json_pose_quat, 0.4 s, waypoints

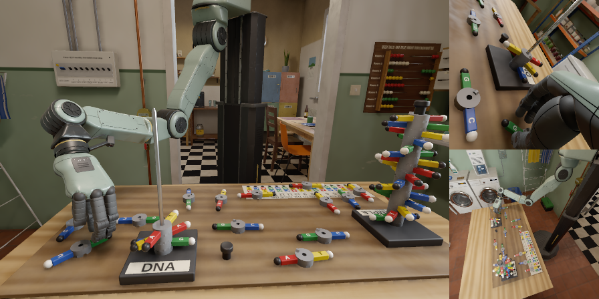R 641 279 47, 10 6 -99, -7 100 5, 24, tips 19 34 148, 31 78 150, 9 78 150, -13 51 71. Base. Camera 742 772 342, -68 -69 -26, -72 70 1
{"arm": {"position": [0.641, 0.279, 0.047], "rotation": [0.052, -0.034, 0.998, 0.026], "gripper": 0.024, "thumb": [0.019, 0.034, 0.148], "index": [0.031, 0.078, 0.150], "middle": [0.009, 0.078, 0.150], "ring": [-0.013, 0.051, 0.071]}, "base": [0.000, 0.000, 0.000]}

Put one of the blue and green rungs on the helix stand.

{"arm": {"position": [0.686, 0.282, 0.071], "rotation": [0.051, -0.033, 0.998, 0.026], "gripper": 0.030, "thumb": [0.019, 0.031, 0.148], "index": [0.031, 0.080, 0.150], "middle": [0.008, 0.080, 0.150], "ring": [-0.013, 0.048, 0.079]}, "base": [0.001, 0.000, 0.000]}
